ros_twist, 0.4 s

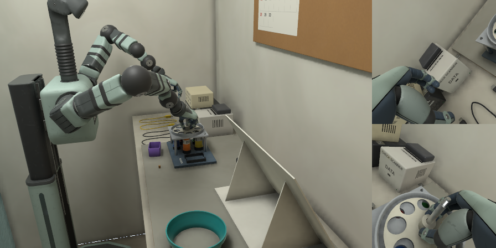R 500 -28 127, -5 36 -93, 98 21 3, 16, tips 12 24 104, 19 53 105, 6 53 105, -9 36 47. L 469 189 196, 1 1 -100, -100 0 -1, 45, tips 12 -10 105, 20 -68 105, 6 -68 105, -9 -34 55. Base. Camera 288 -1310 620, 15 93 -35, 98 -18 -5

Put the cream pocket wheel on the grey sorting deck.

right_twist: {linear: {x: 0.000, y: 0.000, z: 0.002}, angular: {x: 0.00, y: 0.00, z: 0.00}}
right_gripper: {position: 0.024}
right_thumb: {thumb_x: -0.005, thumb_y: -0.047, thumb_z: 0.010}
right_index: {index_x: 0.004, index_y: 0.032, index_z: 0.006}
right_middle: {middle_x: 0.001, middle_y: 0.026, middle_z: 0.005}
right_ring: {ring_x: 0.000, ring_y: 0.000, ring_z: 0.000}
left_twist: {linear: {x: 0.000, y: 0.000, z: 0.000}, angular: {x: 0.00, y: 0.00, z: 0.00}}
left_gripper: {position: 0.045}
left_thumb: {thumb_x: 0.000, thumb_y: 0.000, thumb_z: 0.000}
left_index: {index_x: 0.000, index_y: 0.000, index_z: 0.000}
left_middle: {middle_x: 0.000, middle_y: 0.000, middle_z: 0.000}
left_ring: {ring_x: 0.000, ring_y: 0.000, ring_z: 0.000}
cmd_vel: {linear: {x: 0.000, y: 0.000}, angular: {z: 0.000}}
